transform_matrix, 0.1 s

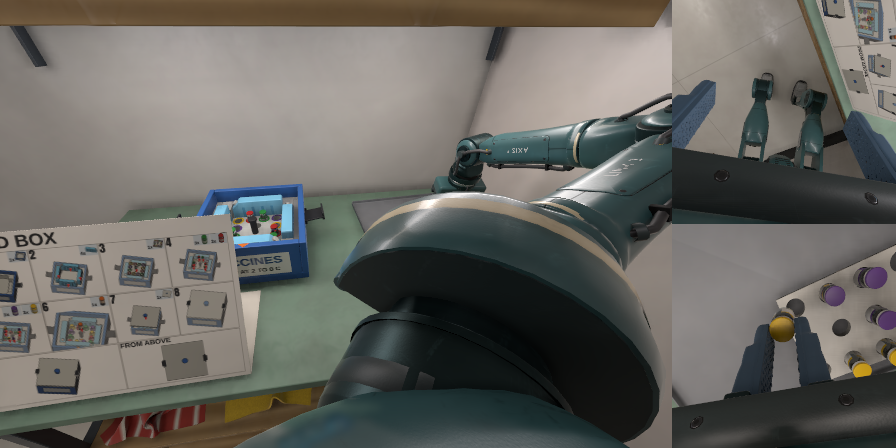R 101 -716 904, 9 -20 -98, -87 -50 2, 19. L 469 103 1190, 0 0 -100, 0 -100 0, 110. Base. Head -59 38. Camera 74 -74 1309, 41 -68 -61, -86 -51 0
right matrix: 0.491 -0.866 0.092 0.101 -0.844 -0.499 -0.195 -0.716 0.215 0.018 -0.976 0.904; gripper: 0.019
left matrix: 1.000 0.000 0.000 0.469 0.000 -1.000 0.000 0.103 0.000 0.000 -1.000 1.190; gripper: 0.110
base: 0.000 0.000 0.000
head: -1.031 0.660

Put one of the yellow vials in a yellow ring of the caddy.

right matrix: 0.550 -0.829 0.101 0.140 -0.809 -0.559 -0.181 -0.696 0.207 0.018 -0.978 0.924; gripper: 0.011
